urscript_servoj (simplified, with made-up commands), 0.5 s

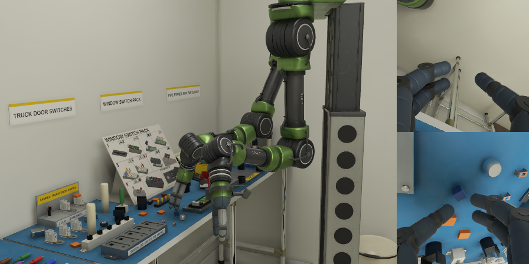R joints -52 25 65 -30 -101 -37, 482 180 36, 29 22 -93, -8 98 21, 20, tips 0 -19 145, 12 18 147, -12 18 146. L joints 48 -11 116 -32 -80 -127, 271 521 73, 0 0 -100, -22 98 0, 29, tips 0 24 145, 12 -23 146, -12 -23 146. Torso joints 668. Base. Camera 125 1670 545, 17 -97 -16, -98 -17 -1
right: servoj([-0.9039, 0.4323, 1.1375, -0.5313, -1.7614, -0.6537])
right: rq_move(214)
right: set_thumb([0.000, -0.019, 0.145])
right: set_index([0.012, 0.018, 0.147])
right: set_middle([-0.012, 0.018, 0.146])
left: servoj([0.8440, -0.1874, 2.0166, -0.5566, -1.4032, -2.2162])
left: rq_move(196)
left: set_thumb([0.000, 0.024, 0.145])
left: set_index([0.012, -0.023, 0.146])
left: set_middle([-0.012, -0.023, 0.146])
set_torso([0.668])
set_base([0.000, 0.000, 0.0000])

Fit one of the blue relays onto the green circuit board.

right: servoj([-0.9080, 0.4498, 1.0589, -0.5142, -1.7395, -0.5710])
right: set_index([0.012, 0.017, 0.147])
set_base([0.000, 0.000, -0.0001])
